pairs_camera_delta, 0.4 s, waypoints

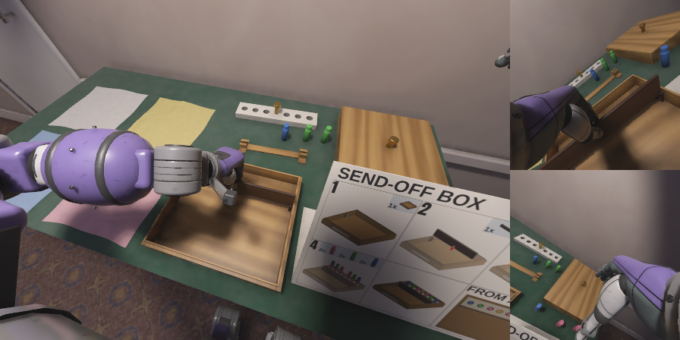R 309 -96 217, 0 57 82, 31 -78 54, 96, tips 15 -12 123, 21 106 124, 4 106 125, -13 107 122. L -49 29 506, 5 54 84, -40 78 -48, 1, tips 15 -37 124, 20 -54 126, 4 -53 125, -12 -51 122. Base. Head 18 55. Camera 1292, 0 -57 -82

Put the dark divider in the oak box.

L: position x=-1 y=+6 z=+9 rotation rx=+0.1 ry=+0.0 rz=+0.0 grip=-1 thumb thumb_x=+0 thumb_y=-16 thumb_z=-5 index index_x=+0 index_y=+11 index_z=-4 middle middle_x=+0 middle_y=+2 middle_z=-1 ring ring_x=+0 ring_y=+2 ring_z=-1 | base forward=+0 left=+0 turn_left=+0.0
